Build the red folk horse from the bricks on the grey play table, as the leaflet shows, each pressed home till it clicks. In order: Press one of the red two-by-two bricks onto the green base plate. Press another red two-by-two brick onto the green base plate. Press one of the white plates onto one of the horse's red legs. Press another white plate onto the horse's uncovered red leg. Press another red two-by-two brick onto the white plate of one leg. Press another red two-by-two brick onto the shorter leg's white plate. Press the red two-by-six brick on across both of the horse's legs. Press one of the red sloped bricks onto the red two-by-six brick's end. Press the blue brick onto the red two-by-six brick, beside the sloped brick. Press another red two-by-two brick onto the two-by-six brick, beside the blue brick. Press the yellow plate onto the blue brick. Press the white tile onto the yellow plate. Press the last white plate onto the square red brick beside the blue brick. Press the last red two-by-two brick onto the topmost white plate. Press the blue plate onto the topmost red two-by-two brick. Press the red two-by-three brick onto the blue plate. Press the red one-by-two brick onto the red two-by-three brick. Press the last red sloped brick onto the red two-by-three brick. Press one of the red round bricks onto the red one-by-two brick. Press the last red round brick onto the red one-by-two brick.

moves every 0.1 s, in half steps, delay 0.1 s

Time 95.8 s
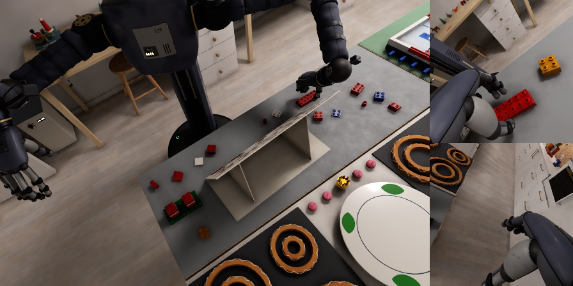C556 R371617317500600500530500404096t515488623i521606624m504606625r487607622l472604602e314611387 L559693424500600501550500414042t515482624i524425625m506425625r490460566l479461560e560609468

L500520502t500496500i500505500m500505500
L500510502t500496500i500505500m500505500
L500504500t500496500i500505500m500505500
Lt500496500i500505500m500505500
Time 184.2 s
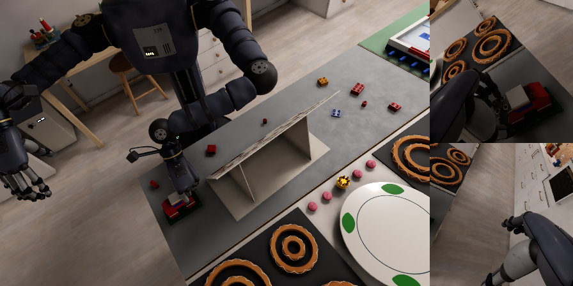C556 R371617317500600500530500404096t515488623i521606624m504606625r487607622l472604602e315612387 L441678322488599493450500586019t517477607i517431607m506455565r490458557l478459552e508621380

L500494502t499506500i499493500m500501503r500501502l500500502
L495484507501500496500i499494500m500501505r500501504l500501504
L490478516505500491500m500500506l500501503
L480486527508500485500m500500506l501502503e468480486
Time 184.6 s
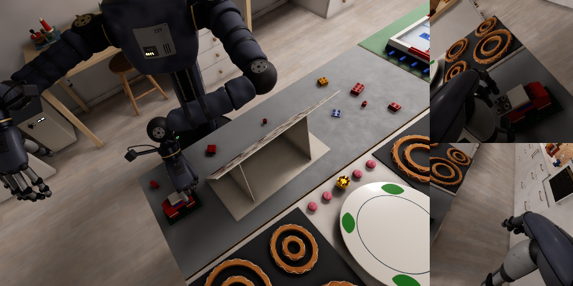C556 R371617317500600500530500404096t515488623i521606624m504606625r487607622l472604602e315612387 L440675324491599494450500587027t516482607i517424607m506456570r490459561l478460555e506619379

L476500532511500480500r500500502l501501503e455486484
L483516521510500486500e468498490
L493528507m500500501r500500502
L500532502502500502500r499500502l500500502
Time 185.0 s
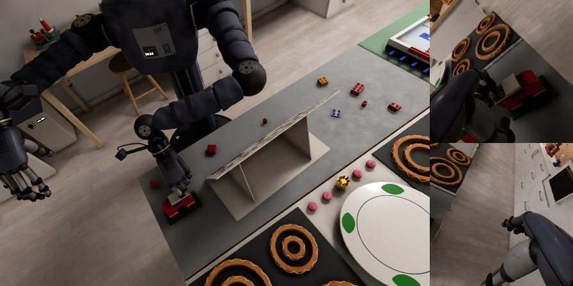C556 R371617317500600500530500404096t515488623i521606624m504606625r487607622l472604602e315612387 L437678328500600500450500586027t516483607i516424606m506456574r490459563l479461558e500618377

L502532502
L500530500504502501500r500500502
L498522500i499498504
L498504500r500501501
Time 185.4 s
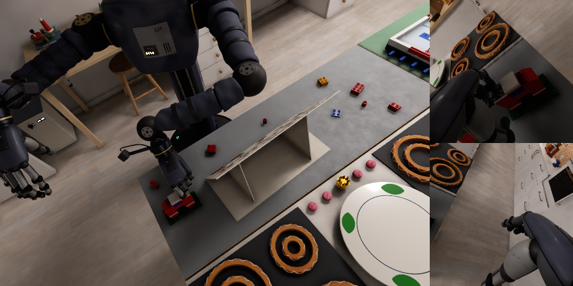C556 R371617318500600500530500404096t515488623i521606624m504606625r487607622l472604602e315612387 L437678328500600498450501586027t516483607i517425605m506456574r490459565l479461560e500619377

L498482500504500499500i499498505r500501501
L500464500i499498504
L500454500i500499500
L500468502i500501499
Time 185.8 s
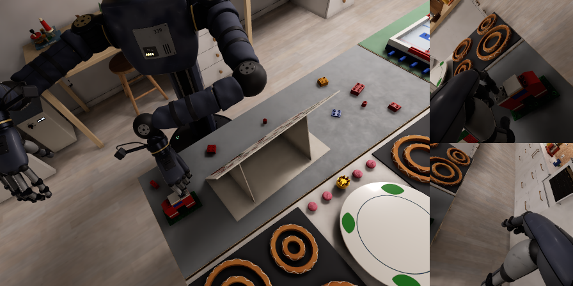C556 R371617317500600500530500404096t515488623i521606624m504606625r487607622l472604602e315612387 L437671328500600500450500586028t516483607i516423609m506456574r490460566l479461560e500616377

Li501501498
hold
L500500498i500500499
hold
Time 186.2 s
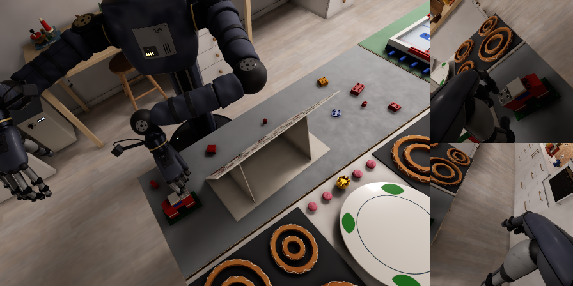C556 R371617317500600500530500404096t515488623i521606624m504606625r487607622l472604602e315612387 L437671328500600500450500586028t516483607i516424608m506456574r490460566l479461560e500616377

Lt500502504i500497506m500500505
Lt501509512i501488514m499495522
Lt501519516i503478516m498472544
Lt497525512i507479510m499449544
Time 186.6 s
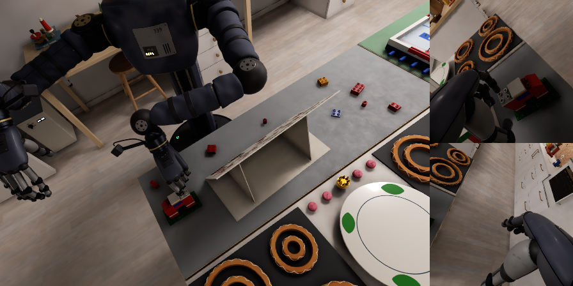C556 R371617317500600500530500404096t515488623i521606624m504606625r487607622l472604602e315612387 L437671328500600500450500586057t517496622i518405624m504443609r490460566l479461560e500616377

Lt499519505i506485503m499445527
Lt499511500i505494500m502463507
Lt500504499i502497499m502483500
hold
